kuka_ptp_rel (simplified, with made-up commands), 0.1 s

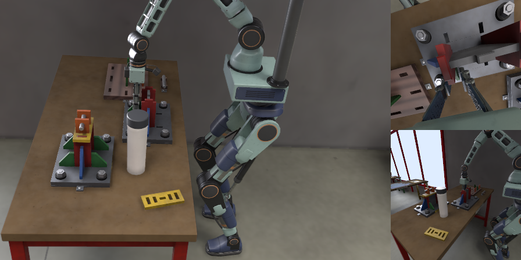R joints 7 42 17 112 -24 29 -153, 478 55 815, 1 0 -100, -1 100 0, 24. Torso joints 363. Base. Camera 456 1716 1839, -12 -82 -56, -99 8 10

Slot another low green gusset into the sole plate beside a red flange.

PTP_REL {A1 1.01, A2 -1.55, A3 1.01, A4 -0.14, A5 0.83, A6 1.83, A7 -0.48}
GRIP(27.1)
